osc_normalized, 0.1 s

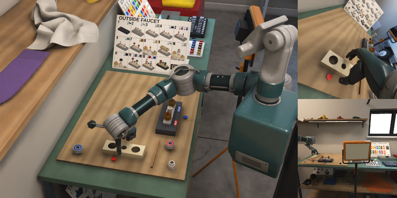R 565 54 70, 0 -2 -100, 33 -94 1, 73, tips 15 2 124, 24 91 125, 6 91 125, -10 40 66, -22 39 60. Base. Camera -121 940 1152, 42 -67 -60, -85 -53 0

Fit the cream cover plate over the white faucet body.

[0.001, -0.014, -0.044, 0.000, 0.000, 0.000, -0.53, 0.000, 0.000, 0.000, 0.000, 0.000, 0.000, 0.000, 0.000, 0.000, 0.000, 0.000, 0.000, 0.000, 0.000, 0.000, 0.000, 0.000, 0.000]
